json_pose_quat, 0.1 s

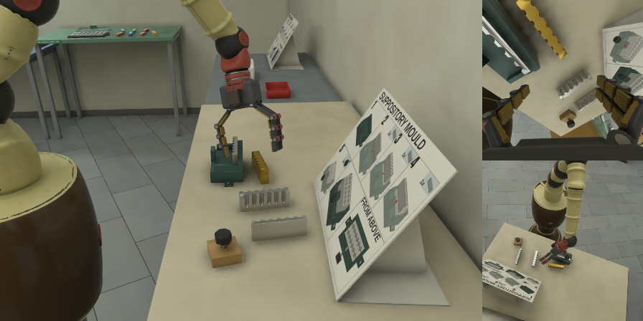R 595 -30 985, 3 -36 -93, 72 -64 27, 132. Base. Camera 280 -896 1426, 28 85 -45, 94 -33 -2
{"arm": {"position": [0.595, -0.030, 0.985], "rotation": [0.176, 0.903, 0.388, -0.056], "gripper": 0.132}, "base": [0.000, 0.000, 0.000]}

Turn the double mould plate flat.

{"arm": {"position": [0.597, -0.047, 0.978], "rotation": [0.177, 0.868, 0.453, -0.098]}}
